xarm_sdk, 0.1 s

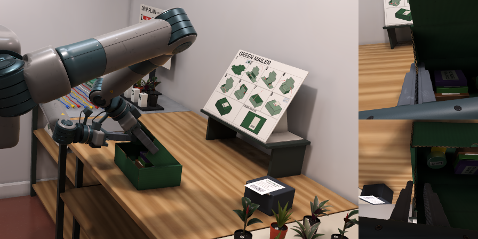R 572 -5 144, 69 -6 -72, 16 98 7, 22. L 599 204 101, 99 -2 -15, -1 -100 6, 2. Base. Camera -158 -1354 721, 50 82 -29, 87 -49 11
right.set_servo_cartesian([571.8, -5.2, 143.9, 174.5, 43.7, 166.8])
right.set_gripper_position(147)
left.set_servo_cartesian([598.9, 203.8, 100.8, 156.8, -80.7, 22.4])
left.set_gripper_position(15)
base.move(0.0, 0.0, 0.0)

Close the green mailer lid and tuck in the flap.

right.set_servo_cartesian([551.7, -20.3, 173.5, 173.9, 44.6, 168.8])
left.set_servo_cartesian([599.2, 204.0, 100.1, 154.4, -80.9, 24.9])
left.set_gripper_position(0)
base.move(0.0, -0.1, 0.0)
